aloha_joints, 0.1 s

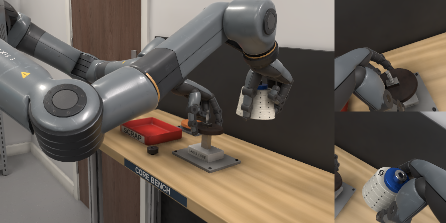R joints 43 46 -19 93 61 -78 14, 674 -224 1027, -5 16 -99, 93 36 1, 59, tips 17 10 124, 27 87 125, 6 84 125, -14 43 56. L joints 55 21 -60 95 20 -89 107, 616 -69 947, 13 -32 -94, -88 -47 4, 44, tips 16 -5 124, 27 -86 125, 6 -45 64, -14 -43 57. Torso joints 652. Base. Camera 288 -868 1210, 26 93 -25, 96 -26 2
[0.957, 0.366, -1.044, 1.665, 0.355, -1.556, 1.874, 0.46, 0.016, -0.005, 0.124, 0.027, -0.086, 0.125, 0.006, -0.045, 0.064, -0.014, -0.043, 0.057, 0.749, 0.802, -0.331, 1.631, 1.072, -1.363, 0.240, 0.62, 0.017, 0.010, 0.124, 0.027, 0.087, 0.125, 0.006, 0.084, 0.125, -0.014, 0.043, 0.056, 0.652, 0.000, 0.000, 0.000]

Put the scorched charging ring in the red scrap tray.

[0.962, 0.370, -1.033, 1.678, 0.363, -1.569, 1.869, 0.30, 0.020, -0.033, 0.122, 0.025, -0.062, 0.122, 0.006, -0.045, 0.064, -0.013, -0.043, 0.057, 0.749, 0.804, -0.328, 1.636, 1.074, -1.366, 0.243, 0.46, 0.021, 0.044, 0.118, 0.026, 0.070, 0.123, 0.006, 0.069, 0.122, -0.013, 0.043, 0.056, 0.652, 0.000, 0.000, 0.000]
